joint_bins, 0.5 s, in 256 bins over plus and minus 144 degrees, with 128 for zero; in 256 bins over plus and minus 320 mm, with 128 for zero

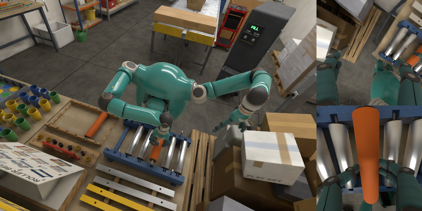R joints 108 21 -75 97 -85 89 9, 347 100 125, 1 -2 -100, 0 -100 2, 40, tips 0 -29 145, 12 28 146, -12 28 146. L joints 63 133 -28 117 -47 99 -43, 253 419 337, 0 0 -100, 45 -89 0, 126, tips 0 75 145, 12 -74 147, -12 -74 147. Torso joints 468. Base. Camera 789 137 930, -67 -12 -73, -31 94 12

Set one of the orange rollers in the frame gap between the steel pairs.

126 127 126 128 126 126 128 51 128 128 128 128 128 128 128 128 128 128 128 128 128 128 128 128 255 128 128 128 128 128 128 128 128 128 128 128 128 128
